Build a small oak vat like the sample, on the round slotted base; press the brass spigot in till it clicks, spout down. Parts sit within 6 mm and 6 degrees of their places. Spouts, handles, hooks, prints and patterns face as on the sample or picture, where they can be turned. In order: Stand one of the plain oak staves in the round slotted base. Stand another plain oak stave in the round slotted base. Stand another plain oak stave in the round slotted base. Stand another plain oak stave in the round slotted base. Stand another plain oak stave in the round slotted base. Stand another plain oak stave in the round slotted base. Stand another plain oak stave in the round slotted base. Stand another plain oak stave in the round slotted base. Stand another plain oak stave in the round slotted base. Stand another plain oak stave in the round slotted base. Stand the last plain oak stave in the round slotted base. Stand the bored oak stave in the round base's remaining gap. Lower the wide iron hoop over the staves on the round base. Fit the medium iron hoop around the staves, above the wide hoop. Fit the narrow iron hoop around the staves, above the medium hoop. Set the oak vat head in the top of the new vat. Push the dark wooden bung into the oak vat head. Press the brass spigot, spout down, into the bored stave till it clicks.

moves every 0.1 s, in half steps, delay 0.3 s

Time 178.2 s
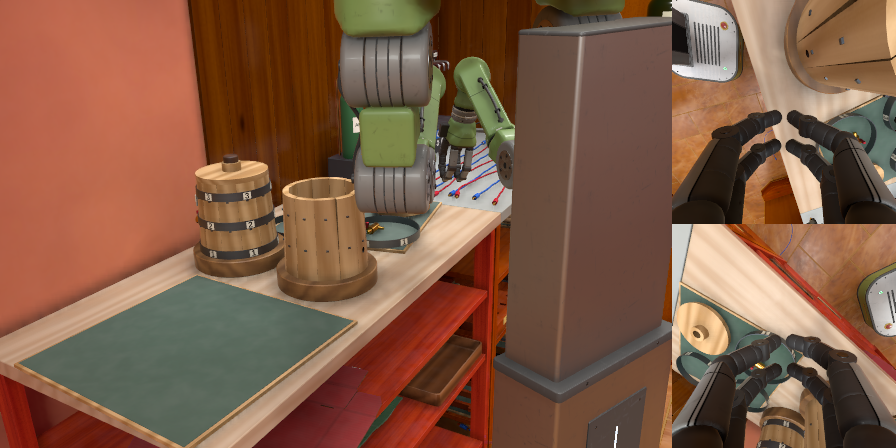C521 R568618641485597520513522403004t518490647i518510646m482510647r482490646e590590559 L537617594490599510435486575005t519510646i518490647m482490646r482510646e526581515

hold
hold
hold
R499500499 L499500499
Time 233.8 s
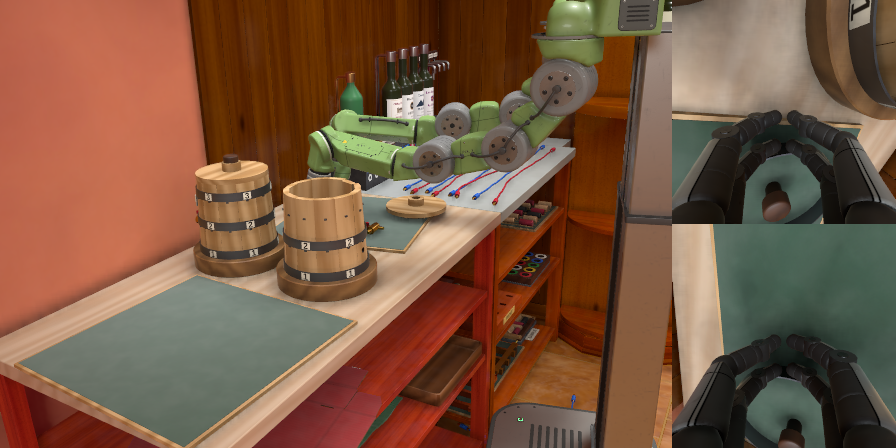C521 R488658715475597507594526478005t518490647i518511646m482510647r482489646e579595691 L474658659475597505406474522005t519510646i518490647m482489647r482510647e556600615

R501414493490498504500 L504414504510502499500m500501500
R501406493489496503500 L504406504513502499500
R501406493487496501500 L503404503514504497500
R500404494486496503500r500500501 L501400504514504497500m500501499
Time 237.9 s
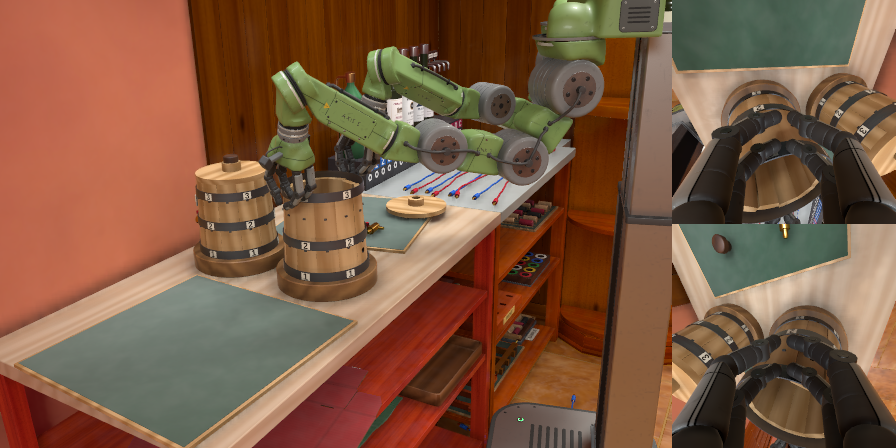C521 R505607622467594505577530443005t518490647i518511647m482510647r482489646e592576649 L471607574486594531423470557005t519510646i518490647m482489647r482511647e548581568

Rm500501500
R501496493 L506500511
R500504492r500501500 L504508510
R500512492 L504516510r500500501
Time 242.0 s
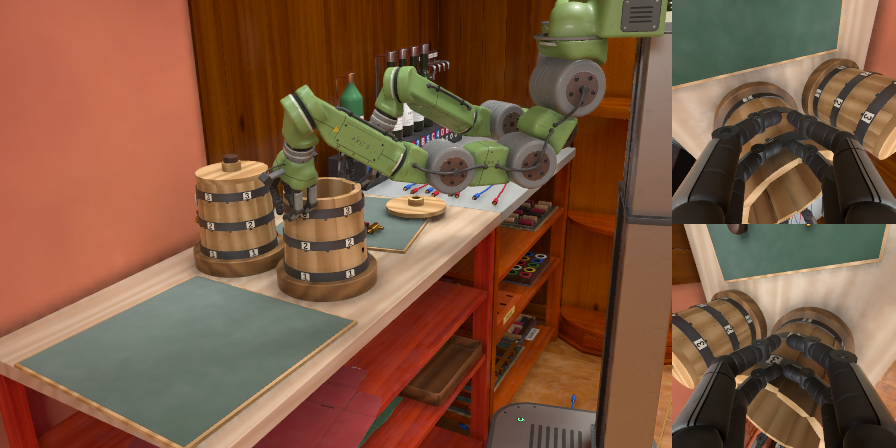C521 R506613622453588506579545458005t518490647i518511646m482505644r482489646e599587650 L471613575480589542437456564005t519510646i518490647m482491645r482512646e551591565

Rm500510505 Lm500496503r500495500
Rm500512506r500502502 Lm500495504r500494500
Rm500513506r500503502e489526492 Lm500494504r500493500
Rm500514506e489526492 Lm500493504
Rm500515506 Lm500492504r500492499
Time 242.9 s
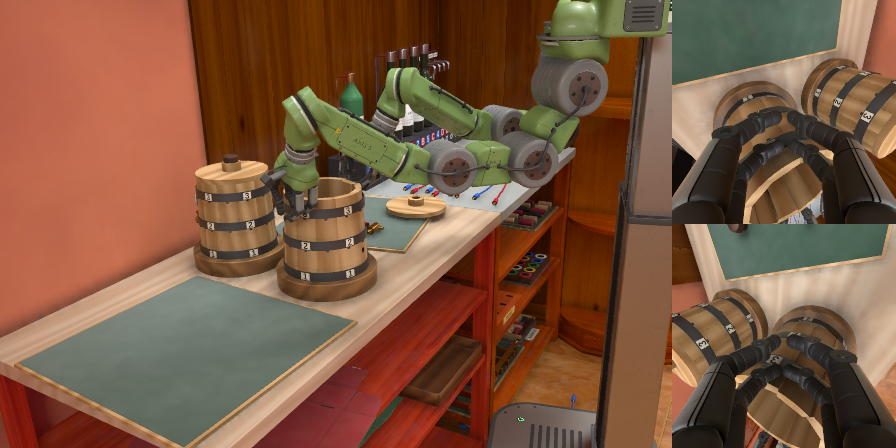C521 R506613622452587505578546457005t518490647i518511646m482506644r482489647e598590650 L472613575480588543437455563005t519510646i518490647m482493645r482513647e551591564

R509482514t500484500i500517500m500524498r500478500 L494474483m500488502r500502500
R514478517t500486500i500515500m500507497 L489464480m500502498r500503500
R523480517m500496497r500491499 L490462487501492499500m500507498r500504500
R524480524m500493499 L489462503504480493500m500507498
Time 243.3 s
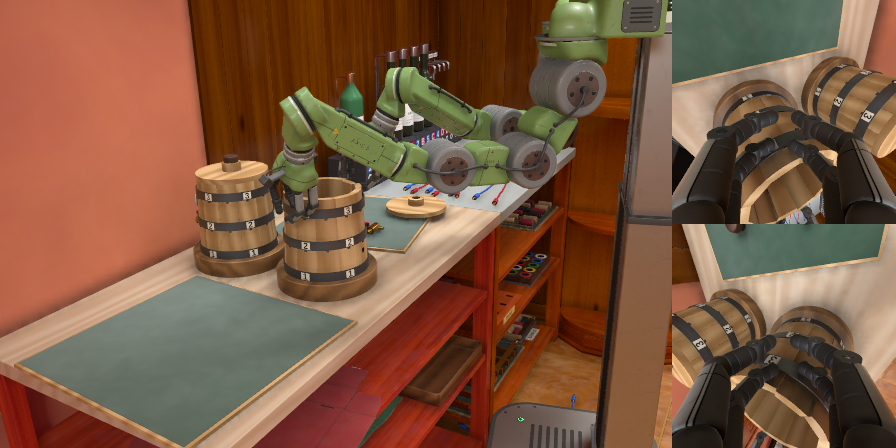C521 R506613622453588505579544457019t518482647i518517646m482529650r482483647e599590650 L471613574482588544436456563015t519516646i518485647m482479649r482513646e551590564

R523490528499504499500r500501500 L485462535511460486500
R521504532496508496500 L481464571518440479500
R523520539491514494500 L482464592522428472500
R527532546489520492500 L486466599525422466500
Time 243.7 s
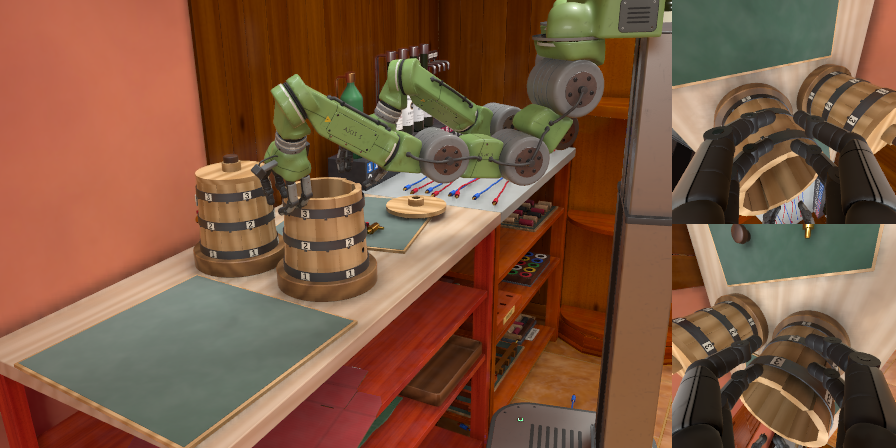C521 R509609625454588505579544457047t518469647i518531647m482534647r482467647e601589652 L468606572481588543432457559019t519517646i518483647m482481647r482516646e548583562

R533540555487524490500 L492468602527420464500
R537542559489526489500e523528531 L498474602527420462500
R540544562489526489500e521534530 L502484600525420457500
R540546562489528489500e521530530 L506494599524420456500
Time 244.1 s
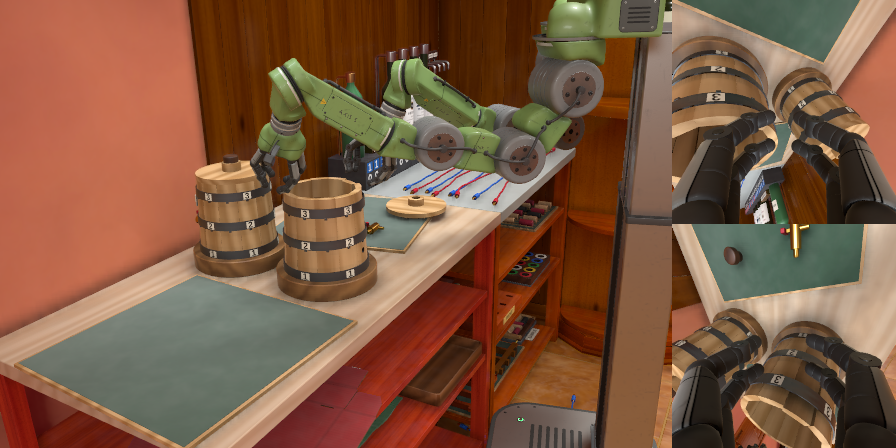C521 R513612633457590505576539448048t518468647i518532647m482532647r482468647e604591656 L463599588477585546407467514019t519517646i518483647m482483647r482517646e547579570

R537546562489528489500e521528530 L511506598520422455500
R537546562490528487500e521526527 L518516596517422452500
R537546562490528487500e521524527 L523530593512420453500
R537546562491528489500e523522522 L527538589510418453500
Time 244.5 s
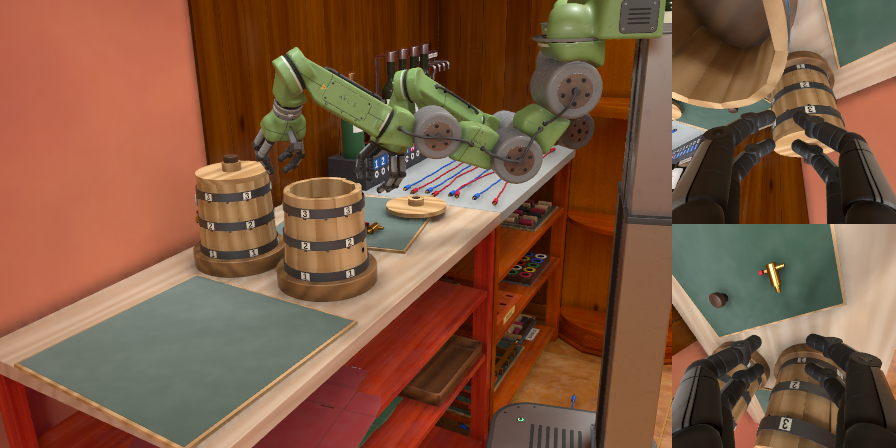C521 R521622645465594504567528432048t518468647i518532647m482532647r482468647e610597662 L463595609475584547410498456019t519517646i518483647m482483647r482517646e549576579

R540548562491528489500e523522525 L533552586504418453500e510506552
R540546562491528489500e521520524 L537558582500418455500e509514554
R537546562493528487500e520516522 L543568576497416458500e512522554
R537546562494528489500e519512518 L547570569496414462500e514522551
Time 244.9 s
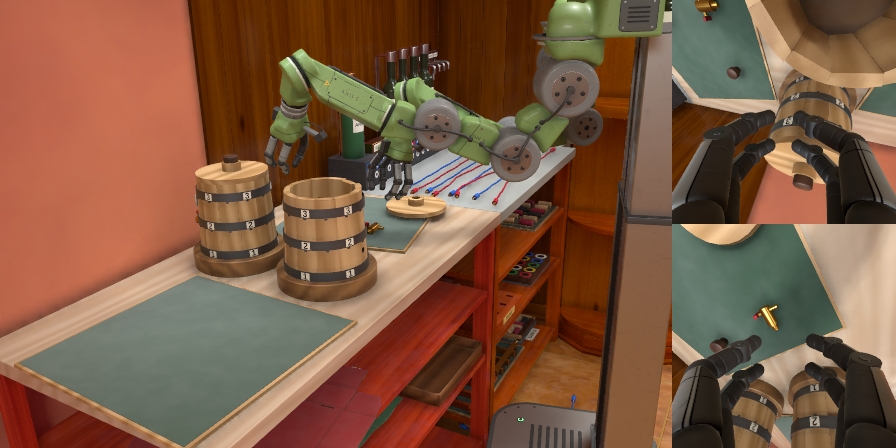C521 R528631658473596503554517418048t518468647i518532647m482532647r482468647e615602668 L466601628478588542452528417019t519517646i518483647m482483647r482517646e552574590

R537546562494528489500e517510517 L550574563491414466500e517520548
R539546561494530489500e517510517 L554580559490412470500e520526548
R539544561496530487500e513508515 L558582555489412475500e520528545
R539546561496530487500e511512514 L560582551489412477500
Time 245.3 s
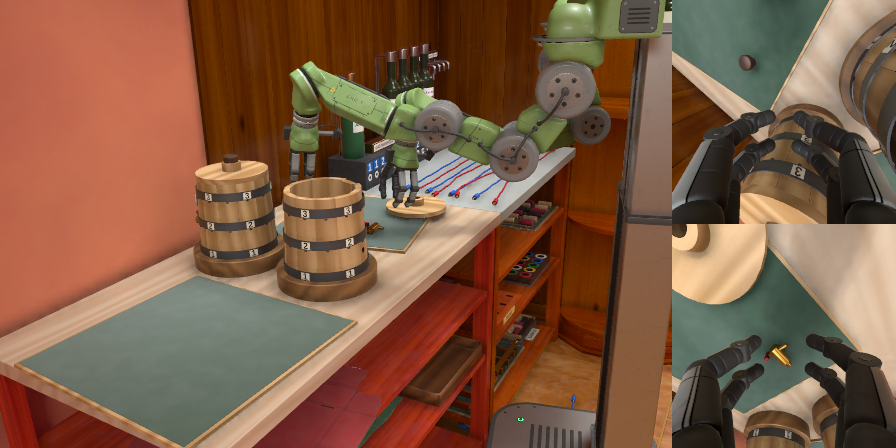C521 R536641671482598502538509408048t518468647i518532647m482532647r482468647e620606672 L474615643484594529516532407019t519517646i518483647m482483647r482517646e554577600

R537544559497528489500e504506510 L563582545489410483500e523534539
R536544558497528489500e504500507 L564584541489408486500e524542535
R531538551499526490500e503496508 L564584538490408490500e527544532
R531540542499520490500t500496501 L562580534491408494500
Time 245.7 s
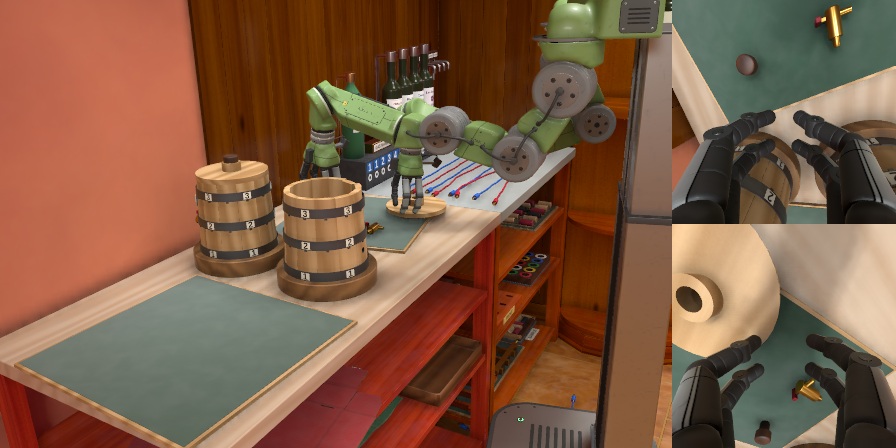C521 R544651683491600501518502402048t518468647i518532647m482532647r482468647e624608675 L486632655490599514573517433019t519517646i518483647m482483647r482517646e559582609

R527544532499514490500t501492503r500497501 L564584532493408499500
R523544522497510492500t501488504r500493502 L564582532493408501500
R518544515t501484505r500489503 L567584532494408503500
Rt501481505r500487504 L565580531496408507500
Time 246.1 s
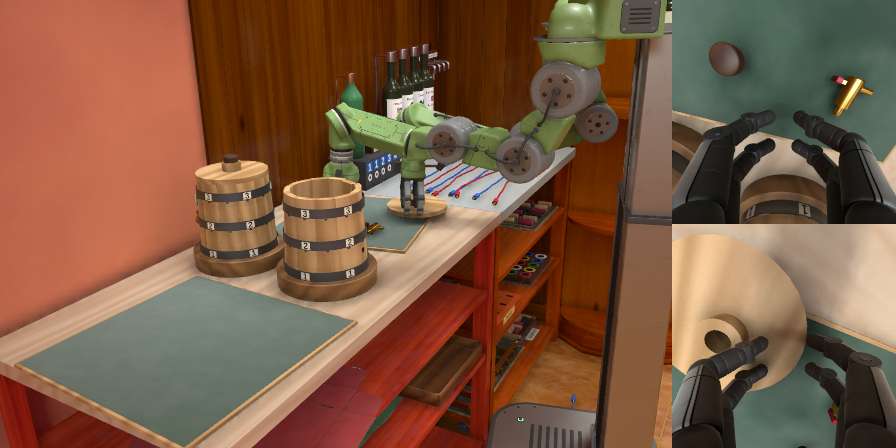C521 R549655693496600501500501400039t518477643i518532647m482532647r482474645e625607677 L499649662493600501599507490019t519517646i518483647m482483647r482517646e565590616

Rt501479505i500497500r500485504 L569598526497410506500
Rt502477506r500484505 L578622518496416501500t501509504m500507499r500508503
R493506510499500499500t502477506r500484505 L492506509499500499500t500506504i500509498m500514498r500504503 B500500500
R492506509499500499500t502475506r500482505 Lt500502502i500516495m500520495r500498500
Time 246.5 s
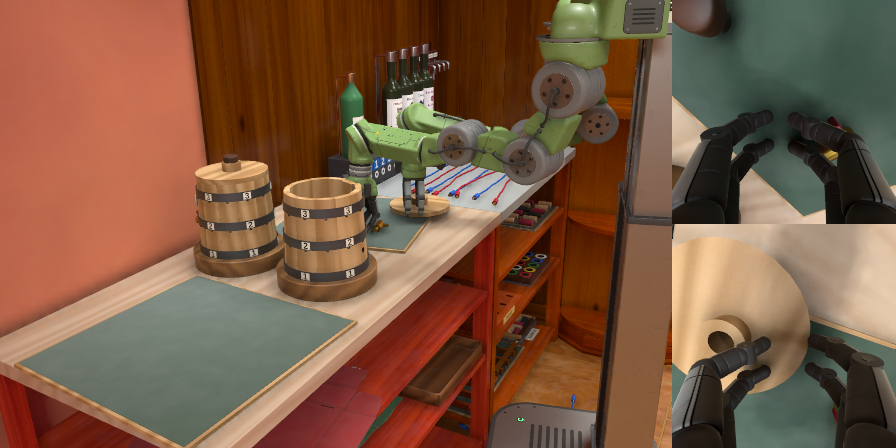C521 R550655695498600502496502400039t518478643i518534646m482532647r482476644e624606678 L509660667490599494584511553016t518510643i518479647m482476647r482511644e571592620

R493510507t501480502r500486502 L492506509503500497500t500497500i500520493m500523492r500491497
Ri500501500r500493501 Li500515494m500515494
Rt500496500 Li500509497m500509497
Rt499493498i500494499m500494499r500503499 Lt501512505i500490505m500492505r500513505
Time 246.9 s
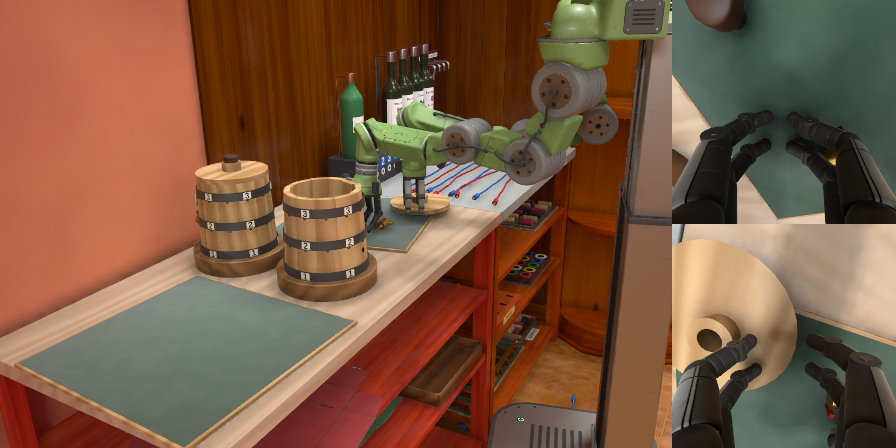C521 R550654696499600504496504400055t520461649i518531646m482532647r482464648e624606678 L511660670487599491577516562010t518509643i518483645m482481646r482509644e573592621

Rt499510498i500479495m500479494r500523495 Lt501514506
R503506500t499523495i500467488m500466487r500538488e501496501 L497498497t501516506e499494499
R501490499t499529493i500468486m500468486r500543484e500482500 L500490500t501516505m500496501r500511503e499484499
R500472497t500527493i500484493m500484493r500525490e500468500 L501474501t501516504r500510503e500470500
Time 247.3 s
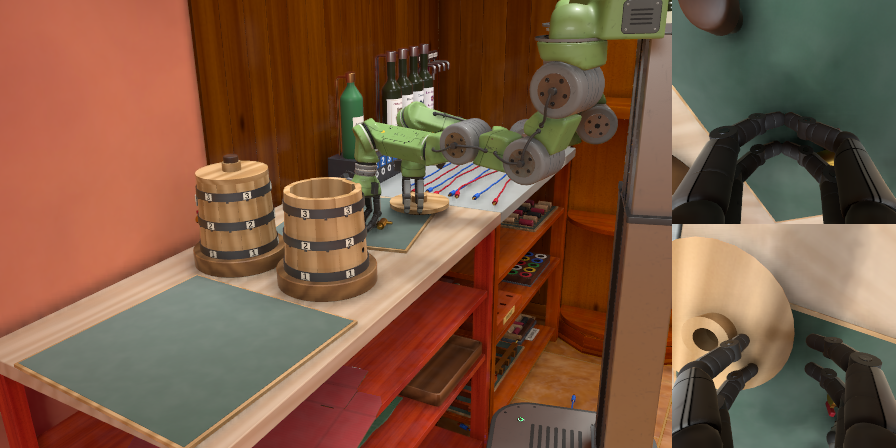C521 R549654696498600503496503400061t519455648i518531646m482531647r482460648e624606678 L511660670488599493577514562000t518507643i518492643m482491643r482506643e572592621

R501452499t500493503i500529510m500529510r500476508e499456501 L503454500r500506502e500458500
R504506499500500500500e500498500 L503504497t500499500r500500501e499496501
Rm500525507e497528500 Lt499493499r500498500e499526501
Lt499492498r500497499
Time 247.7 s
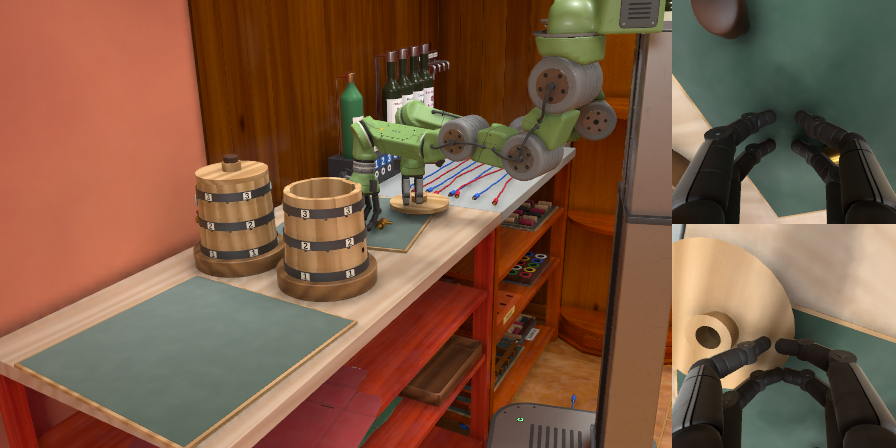C521 R549652697499600502496502400000t518483641i518497634m482504637r482492638e624603678 L510658670489599492577514563023t519522648i518483647m482483647r482518647e572589621

Rt500500499
Rr500499500 L499498499
R503500497t500500499
R503492497t500499500 L503488497
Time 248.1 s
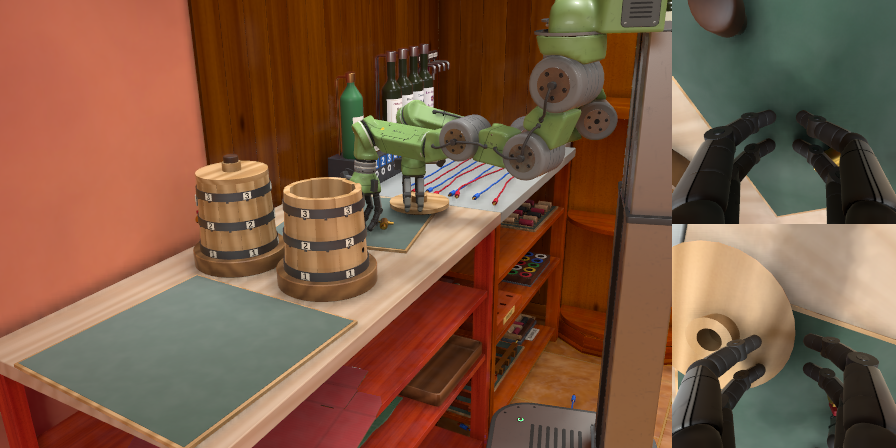C521 R550653697499600502496502400046t518468647i518530647m482531647r482469647e624604678 L511658670489599492577514562020t518519647i518483647m482483647r482518647e572590621

R503478497e500480500 L503476497e499480501
R503462497e499462501 L501462499e499462501
R501450499e497450500 L501450499e499450501
R501442499e497448500 L503442497e499448501
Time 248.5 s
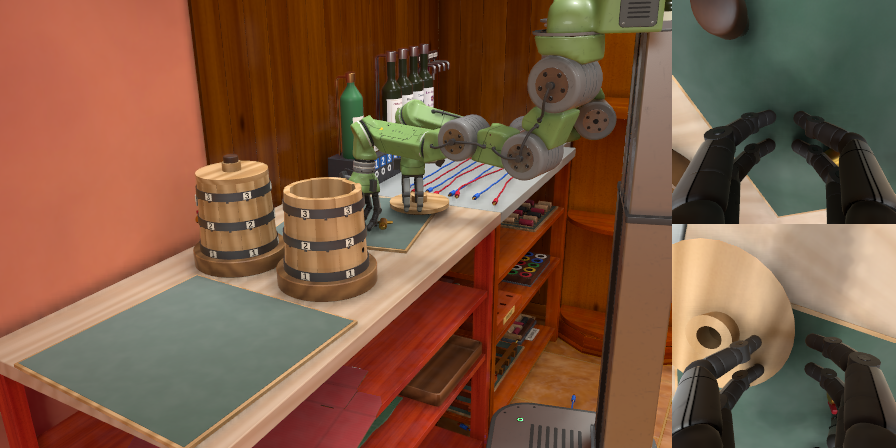C521 R549653697499600502496502400047t518468646i518531647m482532647r482468647e624604678 L510658670489599492577514562019t518518646i518483647m482483647r482517647e572590621

R501442499e497448500 L503444497e499448501
R501448499e497450500 L501448499e499450501
R501456499e497454500 L501454499e497454503
R501456499e497456500 L501454499e499454501
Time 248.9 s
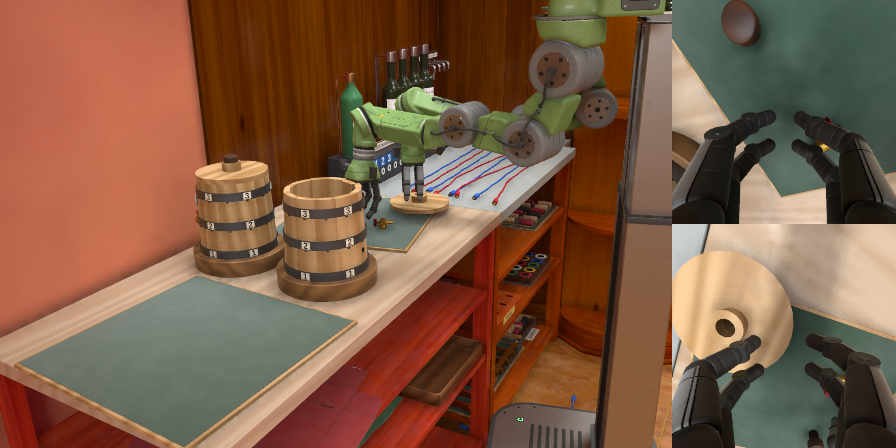C521 R549643697499600502496502400048t518468646i518531647m482532647r482468647e624595678 L510648670489599492577514562019t518518646i518483647m482483647r482517647e572581620

R501456499e500458500 L501458499e499456501
R501456499e499458501 L501456499e499456501
R503458497e499458501 L503458497e499458501
R503464497e500462500 L503464497e499460501
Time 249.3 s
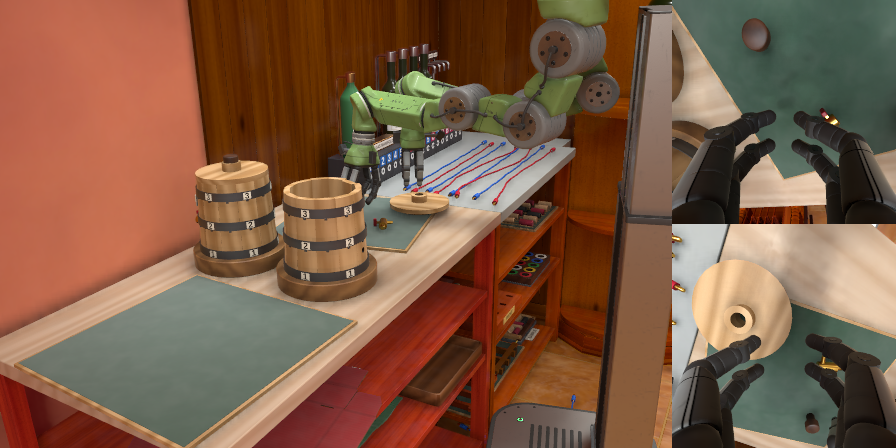C521 R549633697499600502496502400048t518468646i518531647m482532647r482468647e624585678 L510638670489599492577514562019t518518646i518483647m482483647r482517647e572571621

R503476497e500472500 L503478497e499470501
R501490499
hold
hold
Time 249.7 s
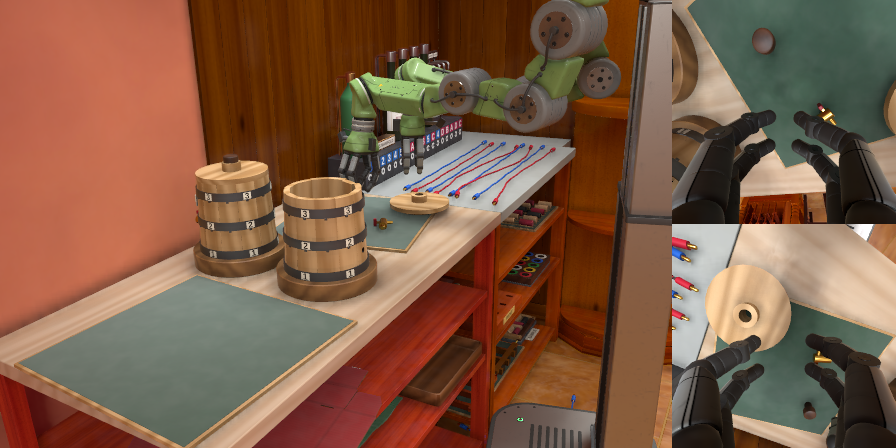C521 R549625697499600502496502400048t518468646i518531647m482532647r482468647e624576678 L510630670489599492577514562019t518518646i518483647m482483647r482517647e572562621

hold
hold
R507508507500504500500e497498500 L510506501501488501500e500510503
R511518520500508500500e500496503 L521518507503472500500e503522506
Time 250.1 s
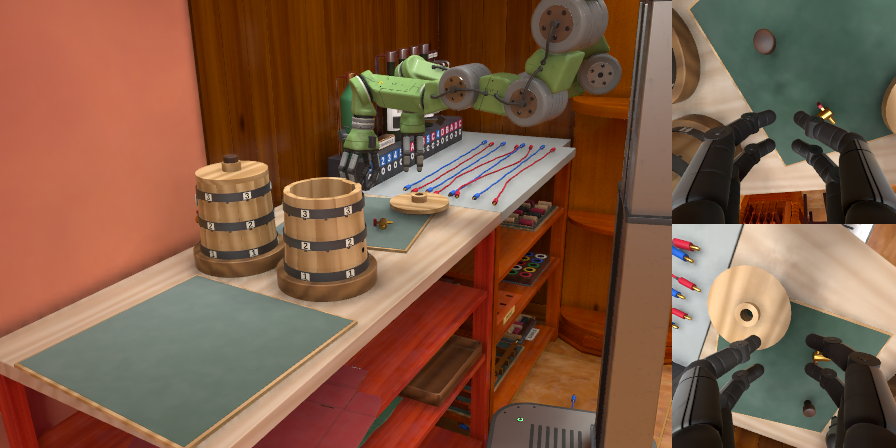C521 R549624697499600502496502400048t518468646i518531647m482532647r482468647e624574678 L510629670489599492577514562019t518518646i518483647m482483647r482517647e572560621

R520538542500514500500 L540538517503450497500
R526552559499518501500 L552550527504432496500
R530560569497522500500 L561558529506420497500
R529556565499520499500 L558556529506422497500
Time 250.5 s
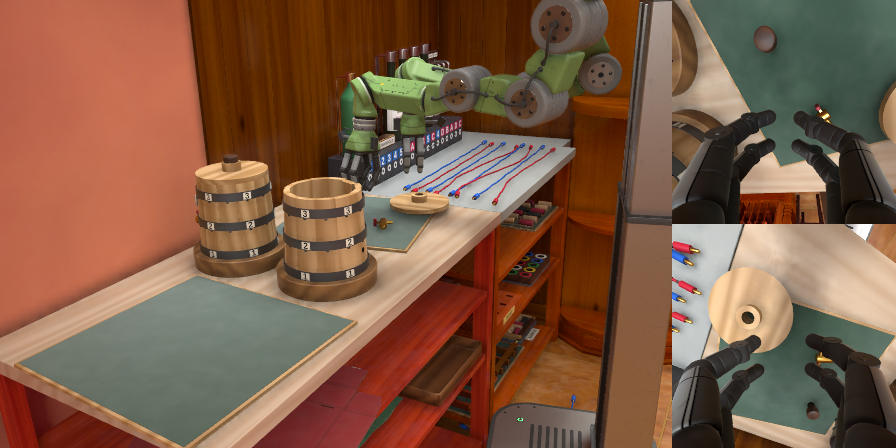C521 R550626699499600502493502400048t518468646i518531647m482532647r482468647e625574678 L512631671489599492571513569019t518518646i518483647m482483647r482517647e573563621

R522544547500516500500 L545548520503440497500
R511532525 L528532511501462499500
R506520508501504501500 L514522503500482500500
R503514500 L504514499
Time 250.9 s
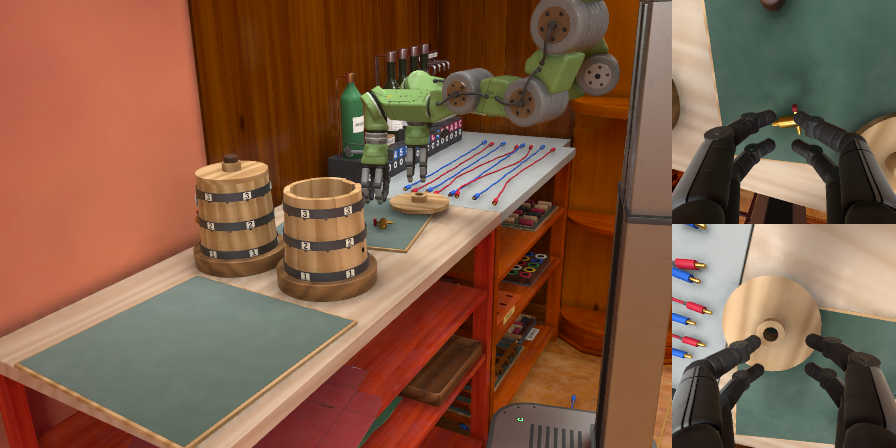C521 R556637712500600500479500402048t518468646i518531647m482532647r482468647e627578681 L523642677496600491528510596019t518518646i518483647m482483647r482517647e575564624

L501508496
hold
hold
hold
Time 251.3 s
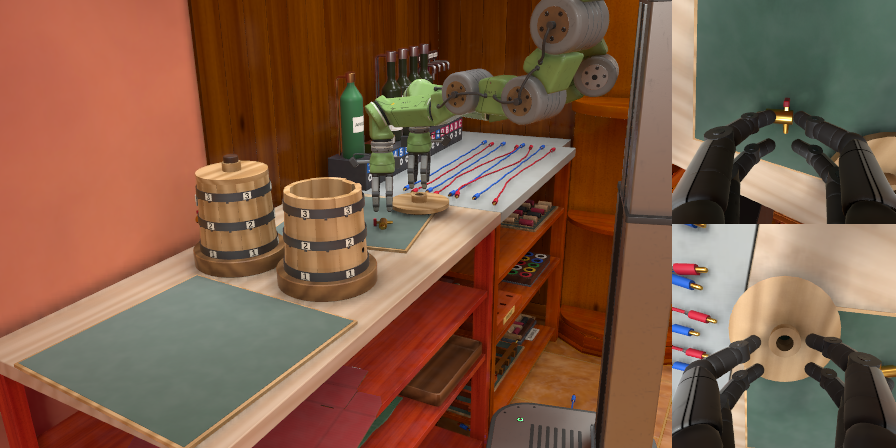C521 R557643715500600500475500403048t518468646i518531647m482532647r482468647e627581682 L527648679498600491511510599019t518518646i518483647m482483647r482517647e575565627

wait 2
R499498496 L499498496
hold
L499498496
hold
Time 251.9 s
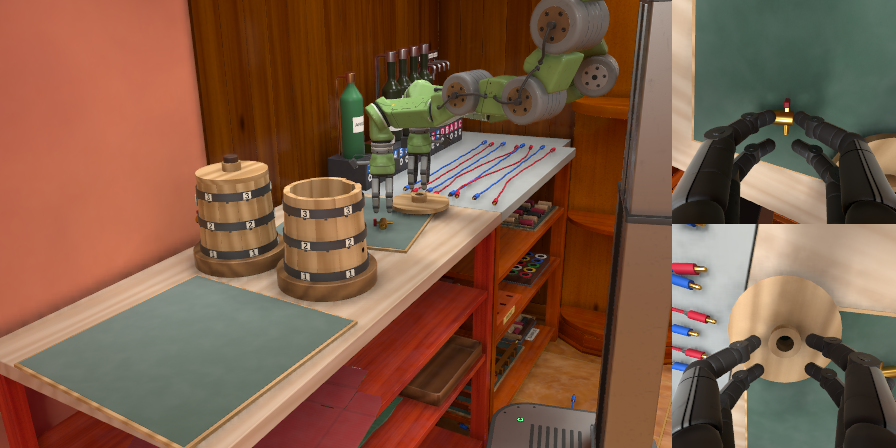C521 R557643715499600500475500403048t518468646i518531647m482532647r482468647e627581682 L527648678498600491511509599019t518518646i518483647m482483647r482517647e575565626

hold
R503518497e499498501 L504518499501500499500e496516501
R503534497 L506538500
R503540497 L504542501501500499500
R501530499500500500500 L501532501
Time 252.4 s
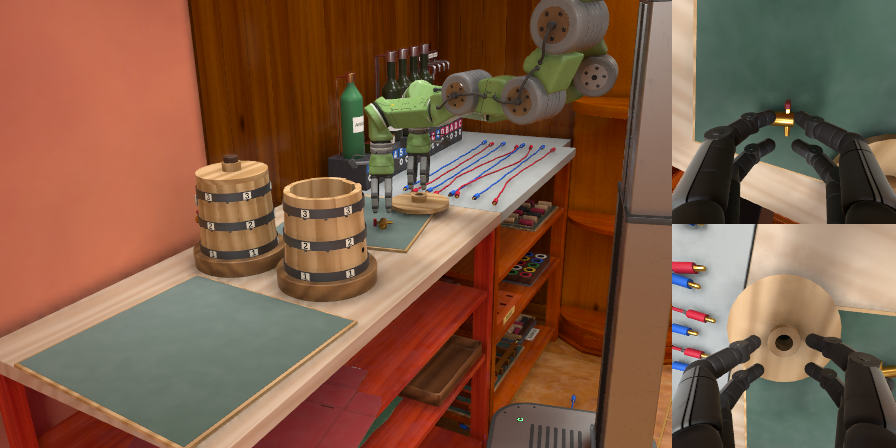C521 R557643715499600500475500403048t518468646i518531647m482532647r482468647e627581682 L526648678498600491511509599019t518518646i518483647m482483647r482517647e575565626

R501528499 L501528499
R501522499 L501522496
R503514497 L501512496
hold
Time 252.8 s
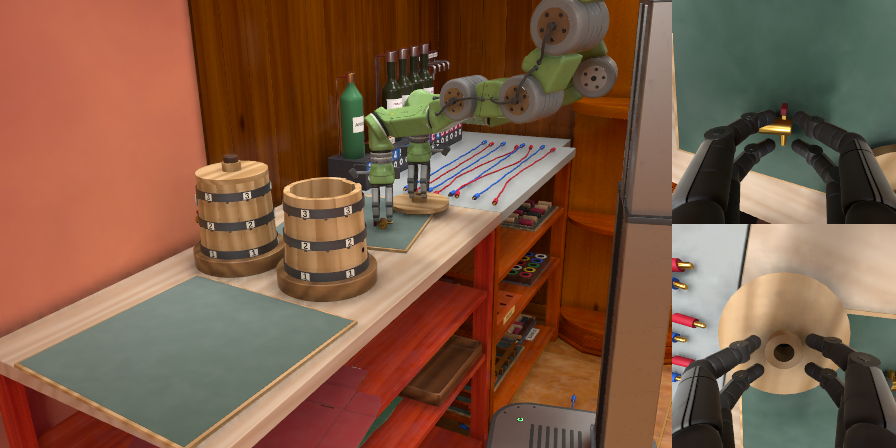C521 R557650715500600500475500403048t518468646i518531647m482532647r482468647e627582682 L527656679500600491511509599019t518518646i518483647m482483647r482517647e574568628

hold
Li500499500
Rt500502500i500497500m500497500r500503500 Lt500498500i500503500m500503500r500497500
Rt500508500i500491500m500492500r500508500 Lt500496500i500505500m500505500r500495500
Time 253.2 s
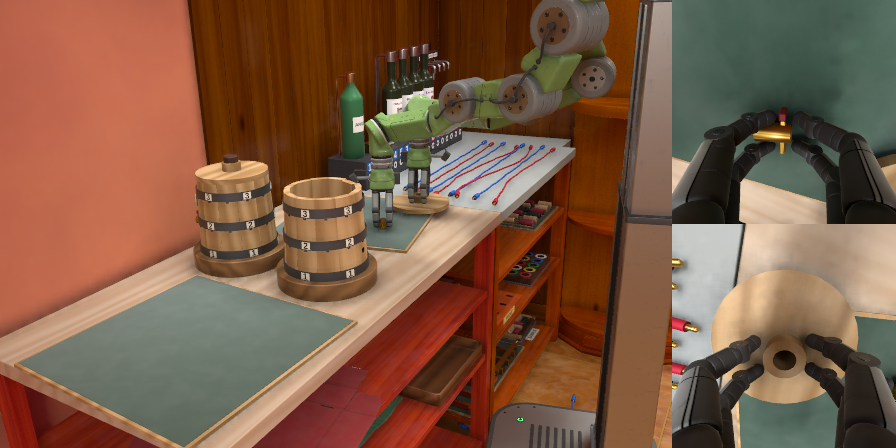C521 R557654715500600500475500403048t518468646i518531647m482532647r482468647e627583682 L527659679499600492511508599018t518517646i518483647m482483647r482517647e574569628

Rt500511500i500489500m500488500r500512500 Li500505500
Rt500501500i500497499m500497499r500503499 Lt500495500i500506500m500505500r500495500
Rt500506498i500490497m500490497r500510497 Lt500495500i500506500m500505500r500495500
Rt500510497i500482494m500483495r500516495 Lt500495500i500506500m500505500r500500499
Rt500515495i500478492m500479493r500521493 Lt500501500i500507500m500506500
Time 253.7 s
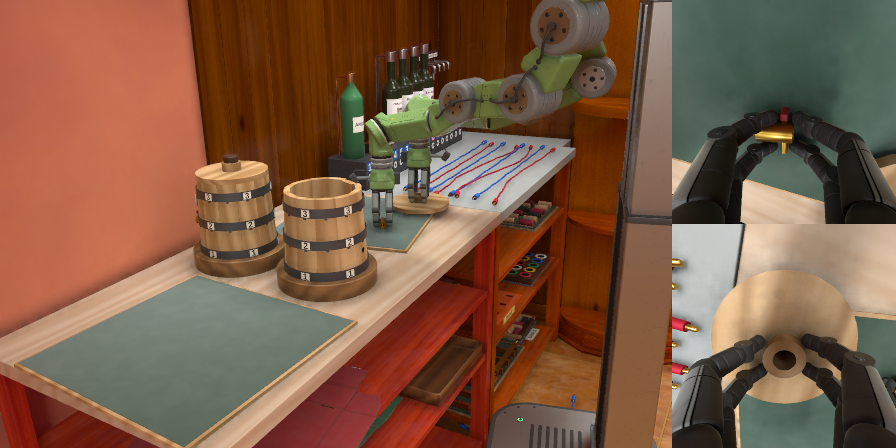C521 R557654715500600500475500403034t518475646i518525647m482525647r482474647e627583682 L527659679499600492511508599013t518515647i518487647m482486647r482513647e574570628

Rt500513496 Lt500497499i500505498m500504498r500495498
Lt500491496i500512494m500511495r500485495
Lt500485494i500518490m500517491r500477491
L503500497t500483492i500521488m500520489r500477489
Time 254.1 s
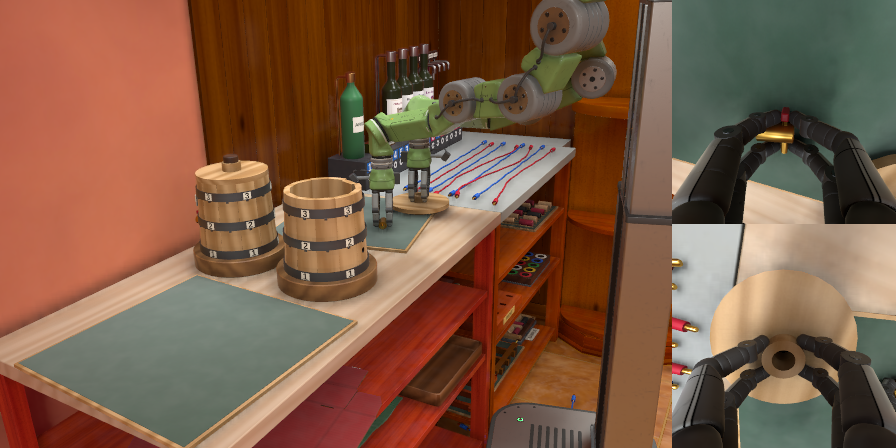C521 R557654715500600500475500403028t519477646i518521646m482521646r482478646e627584682 L527659679499600492511508599006t518512647i518491648m482490647r482513647e574569628

L503488494i500520489e503504497
L503472494t500485493m500521489r500479490e507508490
L504450496503502500500i500521489e513514484
R503494497 L511436491503508500500e517512477
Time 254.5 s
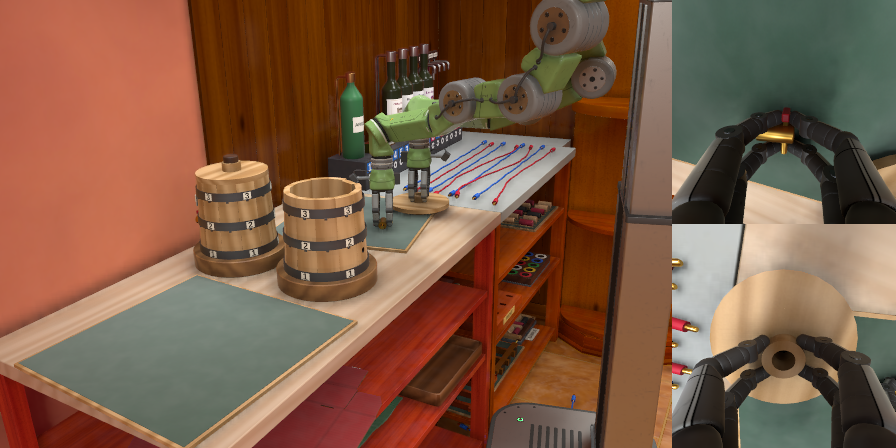C521 R557654715500600500475500403027t519478646i518521646m482521646r482478646e627584682 L527659679499600492511508599003t518511646i518492647m482491647r482510646e574570628

R503482497 L527426481506520497500
R501464496 L541422473508532497500
R497446492500496500500 L554414463513542496500
R491434480500488500500 L562404457514548497500
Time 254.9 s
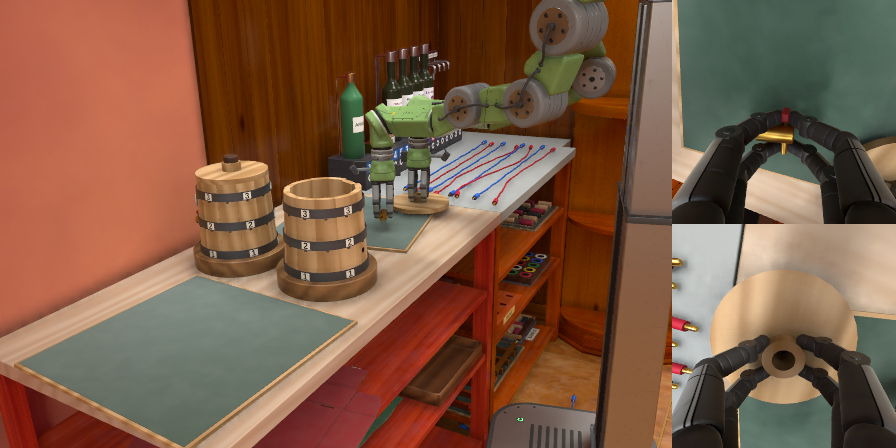C521 R557654715500600500475500403027t519478646i518521646m482521646r482478646e627583682 L528651678499600493513507599003t518511646i518492647m482491646r482510646e577572624

R477428458500474500500 L563398456516552498500
R464426437500460500500e477488492 L563398456516552498500e548492440
R453422423500450500500e467488490 L562400457516552498500
R447418414500444500500e459484488 L561408456516550501500
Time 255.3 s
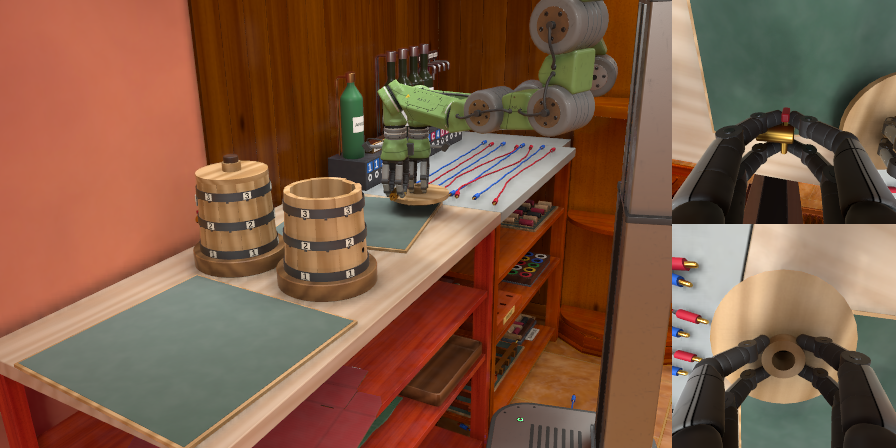C521 R556645714500600500479500402027t519478646i518521646m482521646r482478646e627580682 L537634672500600502539498592003t518511646i518492647m482491646r482510646e587573611

R444412411500440500500e452474486 L552438456517536508500
R447416411500440500500 L545482452520518511500
R447414411500442500500 L532538447523498514500
R449412410500442500500 L521580445527480518500
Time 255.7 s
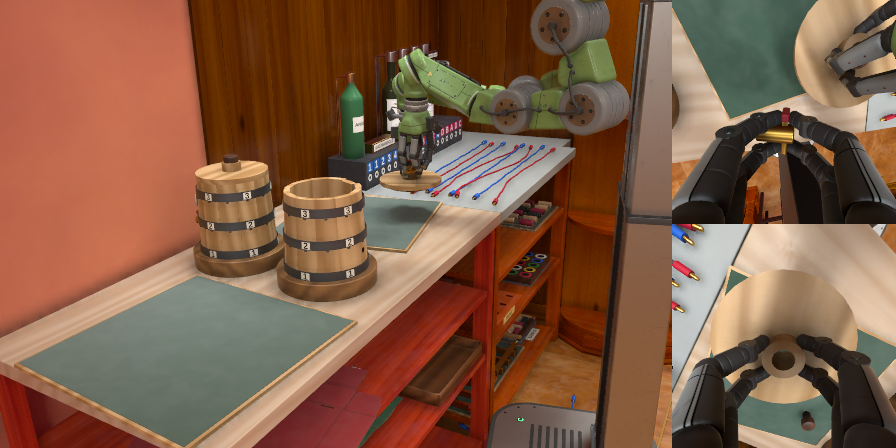C521 R547629699500600500511500401027t519478646i518521646m482521646r482478646e621577679 L550614664501599514569490571003t518511646i518492647m482491646r482510646e598570598

R449412410499442501500 L512608442531470520500
R447412411499442501500 L510610442534466520500
R449414415499444501500 L510608445533468518500
R453420423500448500500 L510598450531472517500
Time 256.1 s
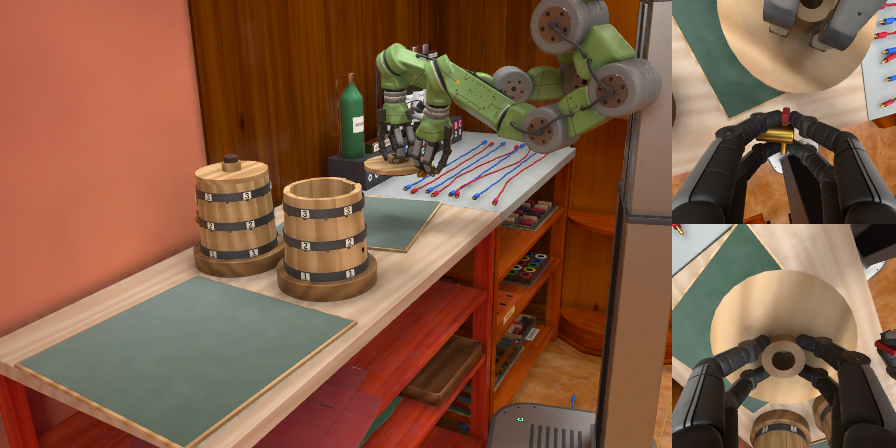C521 R536613681500600501551501414027t519478646i518521646m482521646r482478646e611569675 L556619655490595529572486568003t518511646i518492647m482491646r482510646e612580581

R466440441500460500500 L507574462524478513500
R479460462499474501500 L505548475517486508500
R493480484499488501500 L504522490510494504500
R500490497499496501500
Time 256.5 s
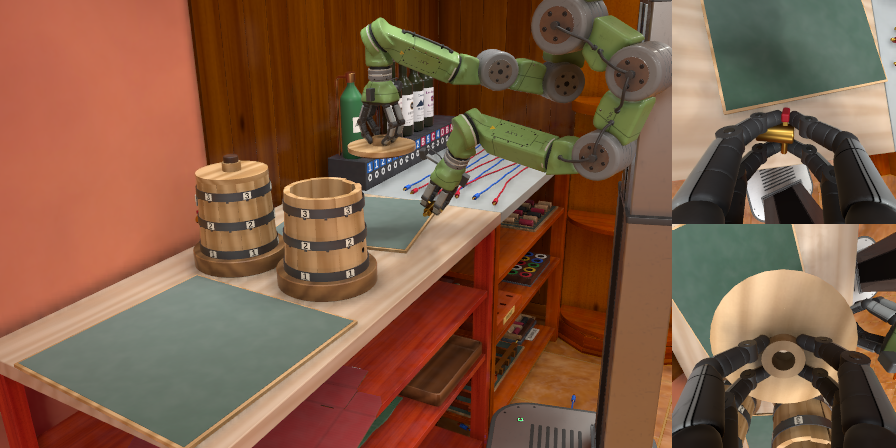C521 R525596664500600501581500441027t519478646i518521646m482521646r482478646e599557669 L557640644471584546558477578003t518511646i518492647m482491646r482510646e632588563

L503500503
Le501546496
R504496501
hold
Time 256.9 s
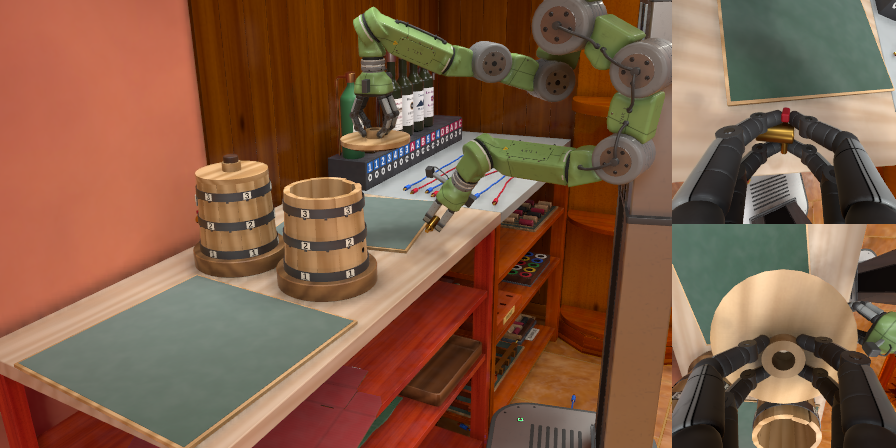C521 R522591658500600500587500451027t519478646i518521646m482521646r482478646e595553667 L557647641465579551554472580003t518511646i518492647m482491646r482510646e638589559

L503498500
L503500503
hold
hold
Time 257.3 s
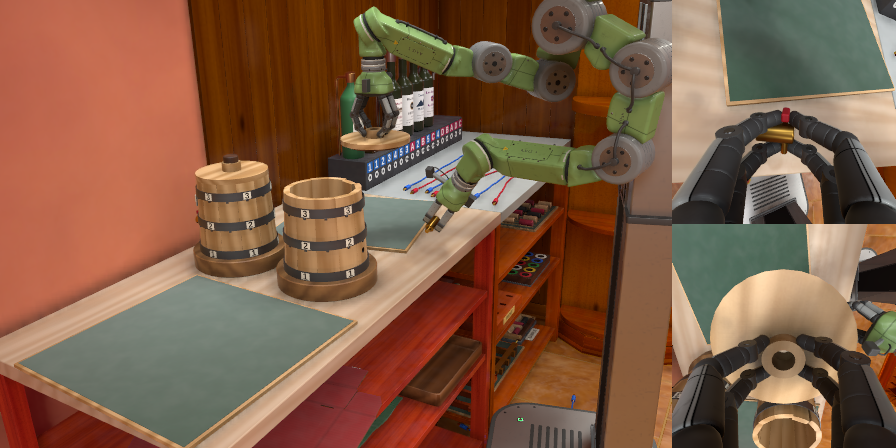C521 R522591659500600500587500451027t519478646i518521646m482521646r482478646e595553667 L557647641465579551554473580003t518511646i518492647m482491646r482510646e637589559

hold
B501503501
B503512506
B507526512
B510539518
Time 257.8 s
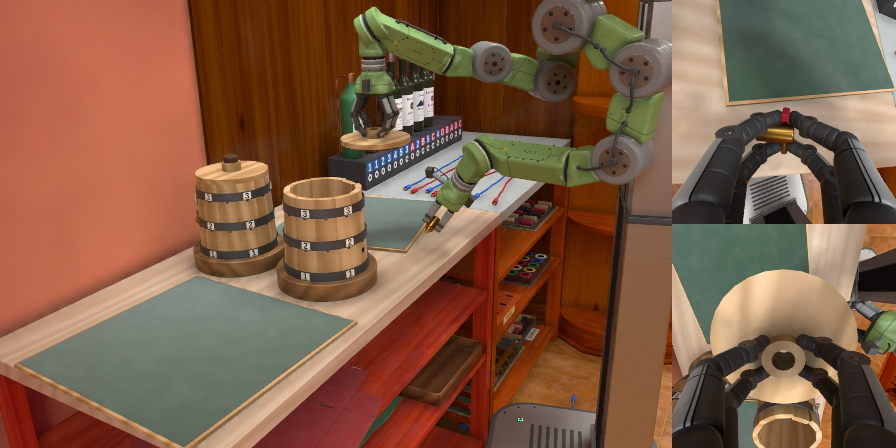C521 R522591659500600500587500451027t519478646i518521646m482521646r482478646e595553667 L557647641465579551554473580003t518511646i518492647m482491646r482510646e637589559

B513549522
B514554525
L500498492 B515555525
B513551524
